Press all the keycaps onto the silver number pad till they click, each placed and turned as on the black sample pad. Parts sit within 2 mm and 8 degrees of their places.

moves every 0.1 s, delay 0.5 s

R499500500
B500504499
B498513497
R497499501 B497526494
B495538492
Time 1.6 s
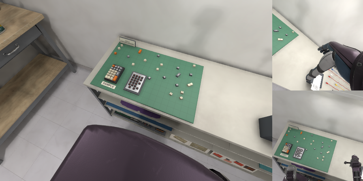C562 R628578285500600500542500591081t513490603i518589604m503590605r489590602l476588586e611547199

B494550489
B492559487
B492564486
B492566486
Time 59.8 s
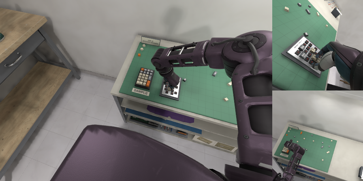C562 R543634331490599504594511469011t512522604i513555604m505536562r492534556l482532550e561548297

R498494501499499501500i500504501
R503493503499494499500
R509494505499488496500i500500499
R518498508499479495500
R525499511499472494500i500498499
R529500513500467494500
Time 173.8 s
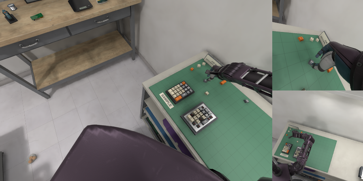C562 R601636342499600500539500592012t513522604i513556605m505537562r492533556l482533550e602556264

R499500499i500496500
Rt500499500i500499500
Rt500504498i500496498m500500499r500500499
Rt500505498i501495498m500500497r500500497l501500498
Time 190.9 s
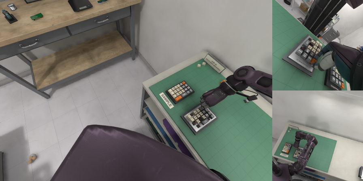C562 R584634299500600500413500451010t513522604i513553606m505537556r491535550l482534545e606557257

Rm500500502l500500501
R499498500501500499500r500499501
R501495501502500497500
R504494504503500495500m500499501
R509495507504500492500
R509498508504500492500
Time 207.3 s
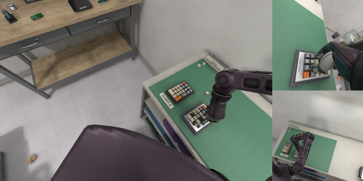C562 R585632288500600509494509401027t513512605i512567605m505536562r492533556l482532550e602542264

R500500499499541502500
R500500499499541502500
R499500500500542502500
R498499500500541502500e509515459
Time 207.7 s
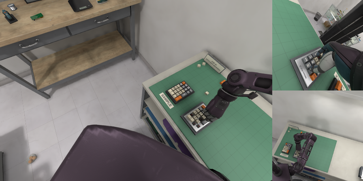C562 R585632288504600505442506419027t513512605i513566605m505536562r492533556l482532550e606544259

R499499500500541502500
R500499499500541502500
R499500499501542501500
R498500500501542500500
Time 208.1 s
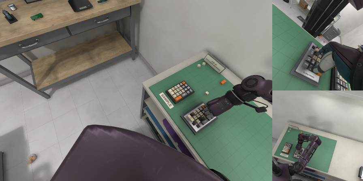C562 R585632288503600501408503462027t513512605i513566605m505536562r492533556l482532550e611549247

R499500500500541500500e501499467
R500499501500541500500
R505499506500541500500
R510499515501540500500
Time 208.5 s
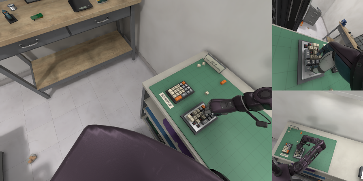C562 R585632288501600500401501516027t513512605i513566605m505536562r492533556l482532550e614553233

R520499528501540501500
R528500539500541501500
R535501545500542500500
R538503547500543499500e497528522
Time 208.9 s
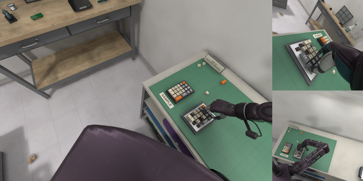C562 R585632288501600499420501560027t513512605i513566605m505536562r492533556l482532550e615552221

R538503547500543499500e496527524
R538504545500543499500
R538503547500543499500
R537503547500543499500
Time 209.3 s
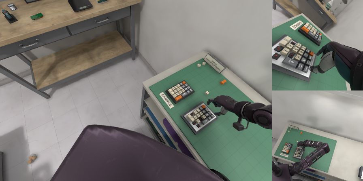C562 R592631298500600500468500595027t513512605i513566605m505536562r492533556l482532550e615551223

R537503546500542499500
R536504544500541499500e476512558
R530503536500535499500
R521501527500526498500
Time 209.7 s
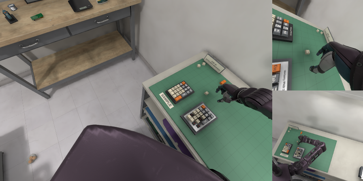C562 R606633315499600499523501597027t513512605i513566605m505536562r492533556l482532550e613560234

R511500514500515499500
hold
hold
hold
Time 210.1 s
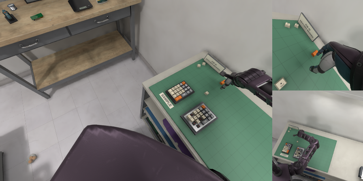C562 R620635333499600500570501571027t513512605i513566605m505536562r492533556l482532550e607566253

hold
R498500500
hold
hold
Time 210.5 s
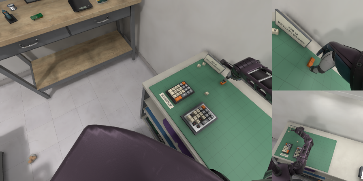C562 R627635340499600500585501552027t513512605i513566605m505536562r492533556l482532550e600568263

hold
R500509500
R500518500
R500520500
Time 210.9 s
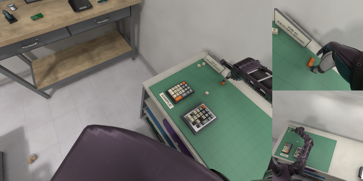C562 R626635340499600500585500552027t513512605i513566605m505536562r492533556l482532550e600568264

R499512500500500499500t500505500i500495500
R499505500
Ri500495500
R499500499t500504500i500495500
Rt500505500i500495500
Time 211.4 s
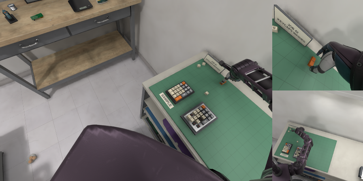C562 R627639340499600500585501552027t513512605i513566605m505536562r492533556l482532550e599570265

Rt500502499i500498499
Rt500506499i500494499m500500498r500501498l500501499
Rm500500497r500500497l501500498
Ri500493499
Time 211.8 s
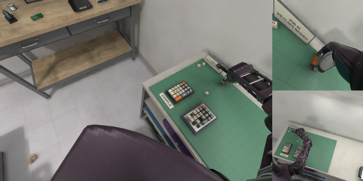C562 R627642340500600500585500552020t513516605i513561606m505536562r492533556l482532550e598572266

Rt500506499m500500497r500500498l501500498
R498494500m500500497r500500498l500500498
R498485500i501494499r500500498
R497482497500496500500
R493486493500490500500m500501498r500501498l500501499
R488494485500481500500
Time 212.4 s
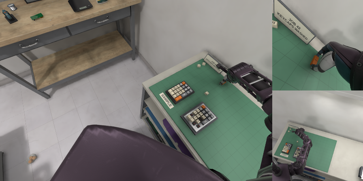C562 R627642340500600500585500552018t513517605i512560605m506536560r492534553l483533548e598572266

R481496479500471500500e521490465
R477496473500464500500e522488459
R475494471500460500500e520485459
R475495470500460501500e516486463
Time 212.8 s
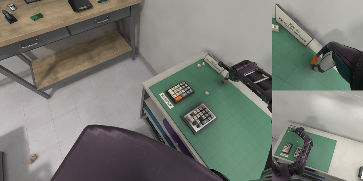C562 R626638340500600500584500555018t513517604i512560605m506536557r492533551l482533546e599570264

R475495471500460501500e512485468
R474495471500460501500
R474494472500460500500
R475495471500460500500
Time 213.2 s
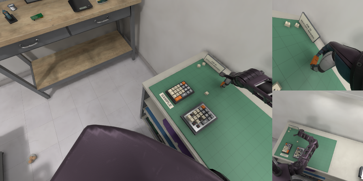C562 R619636332501600500557500582019t513517604i512560605m506537555r492534550l482534546e607566252

R475495472500460501500
R475495472500460501500
R474495472500460501500
R474496472500460500500
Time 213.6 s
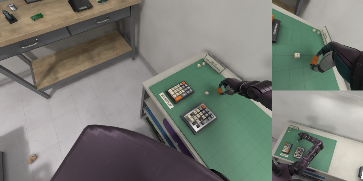C562 R610635321501600500507500600019t513517604i512560605m506537555r492534550l482534546e612561240

R474498471499459501500
R474499472499460501500
R475500472499460501500e500500503
R475500472500460500500e500500504
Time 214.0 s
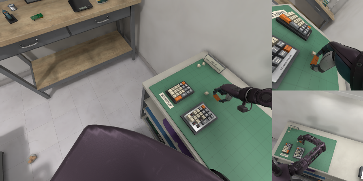C562 R601633310501600500457500590019t513517604i512560605m506537555r492534550l482534546e614559232

R475500472500460500500e500500506
R475500472499460500500
R475499472499460500500
R475499472499460500500
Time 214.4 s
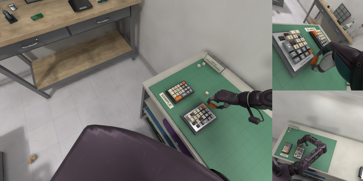C562 R592632299500600500417500556019t513517604i512560605m506537555r492534550l482534546e614561228

R475500472499460500500
R478501475499464500500
R482502481499472500500e498500512
R489503488499483500500e499497509
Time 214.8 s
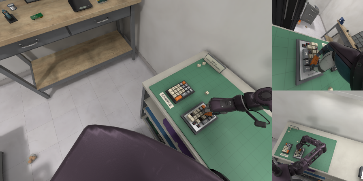C562 R583631288500600501400500507019t513517604i512560605m506537555r492534550l482534546e614560230

hold
R498501498500497500500
hold
R499499500500500500500
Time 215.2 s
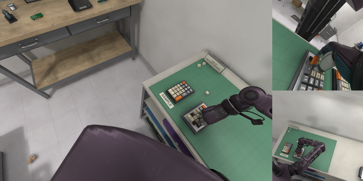C562 R575631279500600501407500463019t513517604i512560605m506537555r492534550l482534546e613561233

hold
hold
hold
R499501500
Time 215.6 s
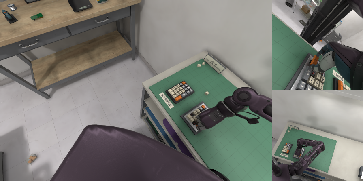C562 R573633276500600500414500448019t513517604i512560605m506537555r492534550l482534546e613561235

R499502500e500498502
R499503500e500496504
R499503501t500504499i501495499e500495504
Rt500501500i500498500
R499501500t500499500i500501500
Rt500497500i500504500
Rt500495500i500505500
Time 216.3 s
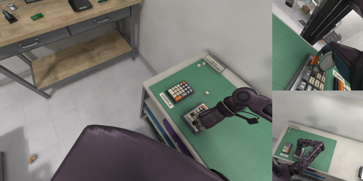C562 R573633276500600500414500449019t513517604i512560605m506537555r492534550l482534546e613561236

Rt500496500
Rt500498500i500503500m500499503r500500502l500500501
Ri500501500m500500505r500499503l500499502
Rr500498503
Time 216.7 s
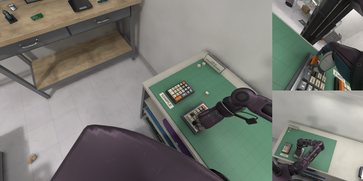C562 R573634276500600500414500449020t512516605i512561606m506537555r492534550l482534546e613560237

Rm500500504r500499503l501499502
Rl500500501
Rl500500501
R500498501500500499500r500501501l500500501
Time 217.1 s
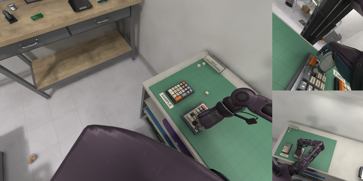C562 R573634276500600500414500449027t512512605i513566606m506537557r492534551l482534546e613560237

R502496502501500497500m500500501l500500502
R506494506503500495500r500501501
R512494510505500492500
R513496510505500492500
R508500506
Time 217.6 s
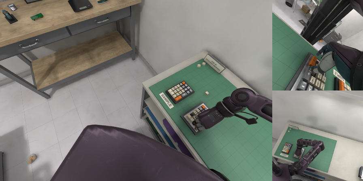C562 R573634276500600500414500449027t512512604i513566606m506537562r492533554l482533548e613560237

R502503502
R499507500
R499508500
R499508500
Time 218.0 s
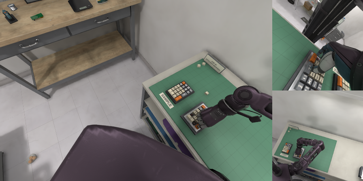C562 R576633278506600504414507449027t512512604i513566606m506537563r492534555l482533550e613559236

R500508500
hold
R501508501i500503501
hold
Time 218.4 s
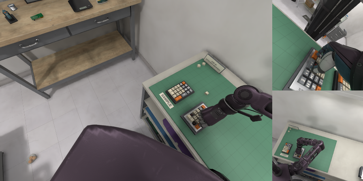C562 R578634280510599506415511449026t512512604i512566605m506537563r492534555l482533550e613559237

Ri500504501
R501506501t500505500i500497501
R501501501i500496501
R501495502501501498500t500505500
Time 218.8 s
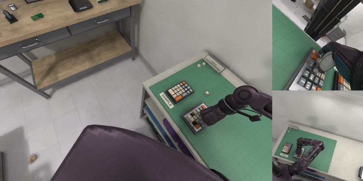C562 R578634280509599506415510449025t512512604i513564605m506537563r492534555l482533550e613559237

R502494504500506499500t500505500i500494500
R503495507499514501500t500504500i500495500
R504498511499525502500t500504500
R506499516500533502500t500503499i500494499m500500499l501500499e502497490
R508500518500537502500t500502500i500499500m499500500l501500500
R508500519500539503500
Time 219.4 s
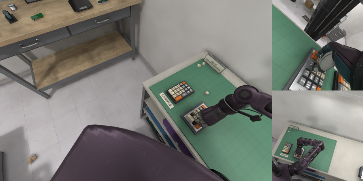C562 R578633280509599506414511449020t512517605i513562606m506537563r492534555l482533550e613559237

R508500518500539503500i500502500
R508499518501539503500
R508499518502539502500
R508499518502539502500e501497488
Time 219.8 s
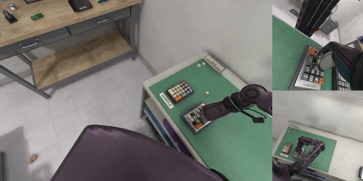C562 R579632283509600503405509470014t512521605i513557606m506537563r492534555l482533550e613559234

R508499518502539502500e501495490
R508500518502539502500e501493493
R507500517502539501500
R507500517502539500500
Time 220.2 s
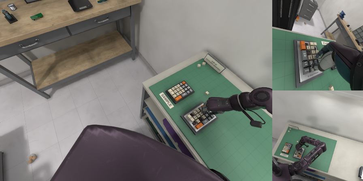C562 R583632290505600498402506521012t513522605i513556606m505537562r492534555l483533550e614558230

R506499517501539500500e500504498
R506500518501539500500
R507501519500540500500
R508501520501540500500
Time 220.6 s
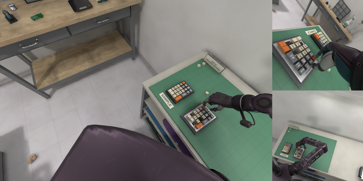C562 R587632298501600498430502571012t513522605i513556605m505537563r492534555l483533550e614557226

R508502519501540500500
R508503519501540499500
R508504518500540499500
R507504518500540499500e491514532
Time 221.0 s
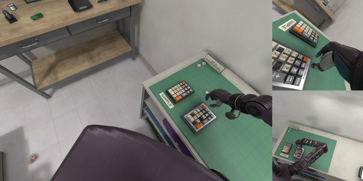C562 R589632304500600499468501595012t513522605i513556605m505537563r492534555l483533550e614558226

R508504518500540499500e490510535
R507503518500538499500e488509537
R506502515499532499500
R503501510499523500500e491504523
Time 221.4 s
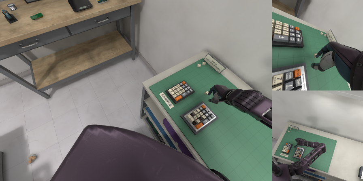C562 R592633311499600500520500598012t513522605i513556605m505537563r492534555l483533550e613564232

R501501504500512500500e495501513
hold
R499500499
hold
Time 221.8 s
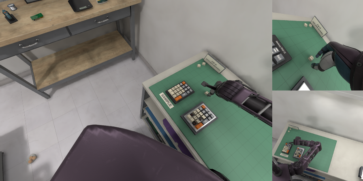C562 R596635318500600500566500575012t513522605i513556605m505537563r492534555l483533550e609569244

hold
hold
hold
R499510501
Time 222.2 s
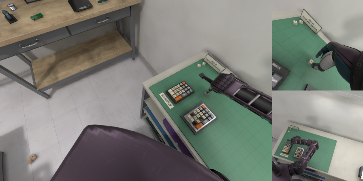C562 R598635322499600500584500554012t513522605i513556605m505537563r492534555l483533550e607570250

R500519501499499499500
R499520501
R499512500t500505500i500495500
R499505500501500500500
R499502500t500505500i500495500
Rt500505500i500495500
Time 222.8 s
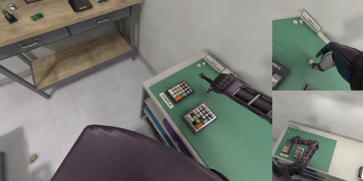C562 R598636322500600500584500555012t513522605i513556605m505537563r492534555l483533550e606571250

Rt500501500i500497500
Rt501505498i501495498m501500499r500500499l500500499
Rt501506498i501494498m501500497r500500497l500500498
Rt500508498i501492498
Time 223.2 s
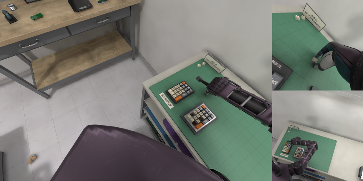C562 R598642322500600499583500555007t513525605i513553605m505537562r492534555l483533550e605574251

Rt500508498i501493498m500500497l500500498
Rm500500497r500500498l500500498
R499495499r500500498
R499486499
R498482499500496500500m500500498r499501498l500501499
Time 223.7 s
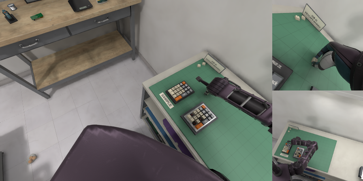C562 R598642322500600500583500555005t513527604i513551605m506537561r492534554l482533549e605574251

R497486497500490500500
R494493493500480500500e509488485
R492494489500470500500
R491493487500462500500
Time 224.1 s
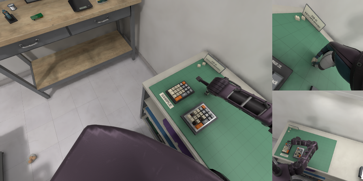C562 R598641322500600500583500555004t512527604i513551605m506537558r492534551l482533547e605574251

R490493486500459500500
R490493486500458500500
R490494487500459500500
R490493487500459501500e506478485
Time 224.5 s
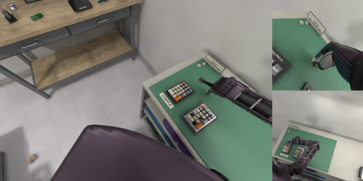C562 R597637320500600500572500569004t512527604i513551605m506537556r491535550l482534546e608570247

R490494486499458501500
R490494487500460501500
R491496489500463500500
R492498490500466500500e501492500
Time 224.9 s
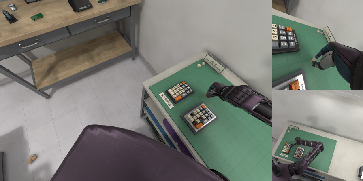C562 R593634315501600500526500596004t512527604i513551605m506537556r491535550l482534546e612565237

R492499489500464500500e500506497
R491500488500461501500t502507498l500500499
R489499487500458501500
R488499487500457501500
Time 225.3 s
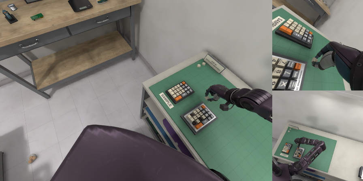C562 R590633311500600499479501598004t512527604i513551605m506537556r491535550l482534546e614556233

R489499487500458500500
R490500487500458500500
R490500487500459500500e496502519
R490500487500459500500e495499522
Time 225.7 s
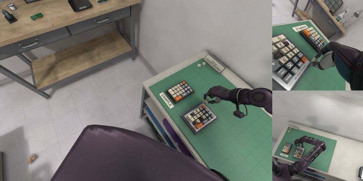C562 R587632306500600500431500573004t513527604i513551605m506537556r491535550l482534545e614556233

R490499487500459500500e494497525
R490500487500458499500e494496523
R490500487500459499500e493493527
R490500487500458499500e492485529
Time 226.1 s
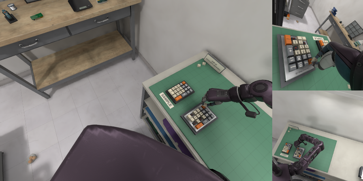C562 R583632301500600500403500525004t513527604i513551605m506537556r491535550l482534545e613560237

R490499487500459500500e490479531
R490499486500458500500e489480530
R490499486499459499500e488479527
R490500486500459499500e488484525
